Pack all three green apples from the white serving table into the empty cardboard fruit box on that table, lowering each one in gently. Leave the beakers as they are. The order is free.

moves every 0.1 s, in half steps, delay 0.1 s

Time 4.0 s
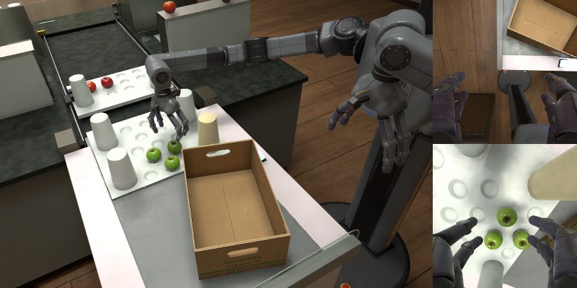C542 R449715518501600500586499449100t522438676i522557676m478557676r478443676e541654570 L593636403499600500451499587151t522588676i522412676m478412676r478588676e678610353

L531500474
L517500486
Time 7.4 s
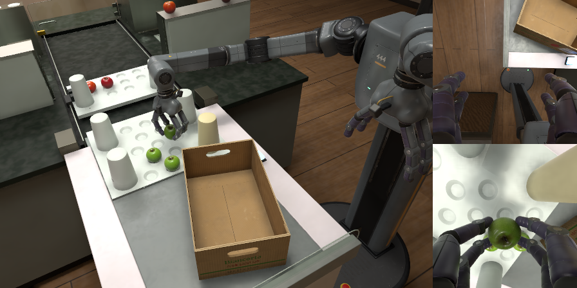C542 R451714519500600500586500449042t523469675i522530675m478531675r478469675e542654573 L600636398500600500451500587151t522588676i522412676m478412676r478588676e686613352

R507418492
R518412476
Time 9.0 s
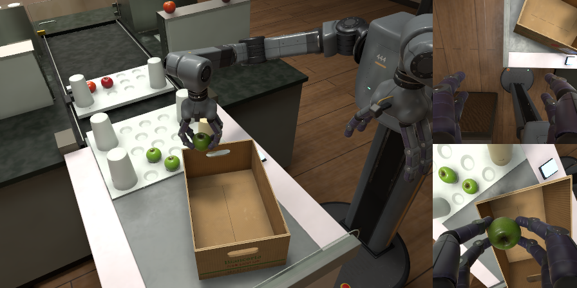C542 R488684462500600501600500496042t523469675i522530675m478531675r478469675e535646553 L600636398500600500451500587151t522588676i522412676m478412676r478588676e686613352

R554532418498472499500e498504453
R550546425500474500500e501514450
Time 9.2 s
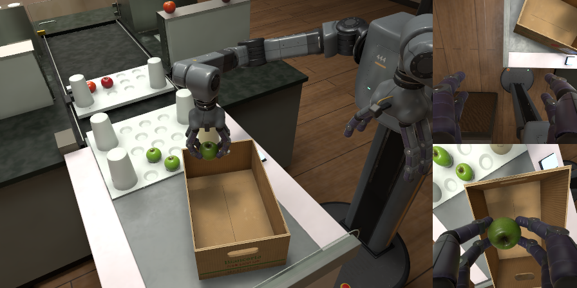C542 R495686453500600501600500507042t523469675i522530675m478531675r478469675e534645548 L600636398500600500451500587151t522588676i522412676m478412676r478588676e686613352

R546560433500478500500
R539572443498480499500
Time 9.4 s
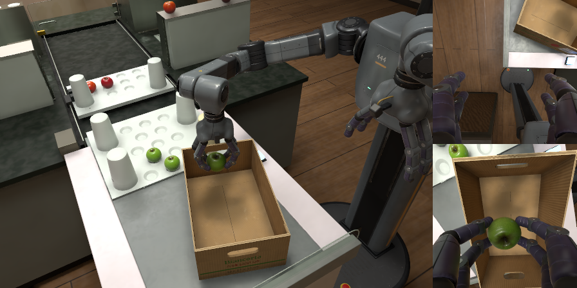C542 R500691444500600501599500517042t523469675i522530675m478531675r478469675e534647542 L600636398500600500451500587151t522588676i522412676m478412676r478588676e686613352

R533582454498480499500
R523592467498484499500
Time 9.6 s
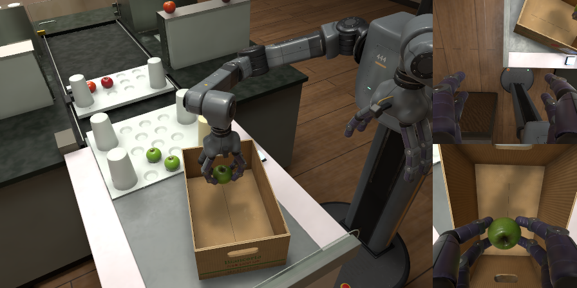C542 R505699437500600501597500525042t523469675i522530675m478531675r478469675e535650537 L600636398500600500451500587151t522588676i522412676m478412676r478588676e686613352

R515594478498490499500
R508588488
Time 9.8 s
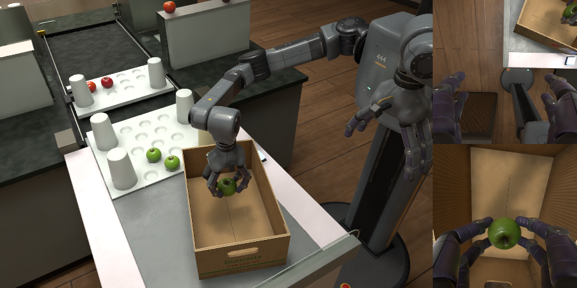C542 R508709433500600501595499531042t523469675i522530675m478531675r478469675e536653534 L600636398500600500451500587151t522588676i522412676m478412676r478588676e686613352

R503578497
R502566501t499508498i501488497m501485496r501515496
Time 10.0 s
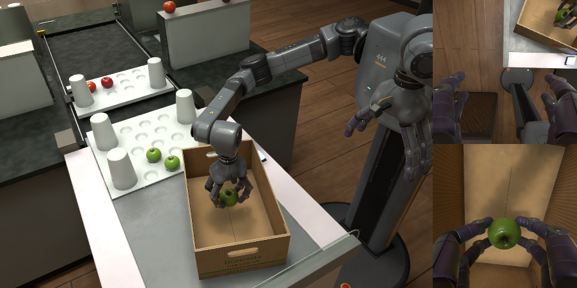C542 R509719431501600501594499533042t523469675i522530675m478531675r478469675e537657533 L600636398500600500451500587151t522588676i522412676m478412676r478588676e686613352

R501552502499500502500
R499534502
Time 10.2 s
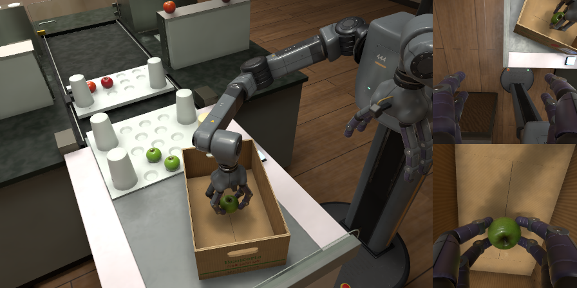C542 R509727431501600501594499533042t523469675i522530675m478531675r478469675e538660533 L600636398500600500451500587151t522588676i522412676m478412676r478588676e686613352

R500522500i501488497m501485496r501514496
R500512500i501488497m501485496r501514496
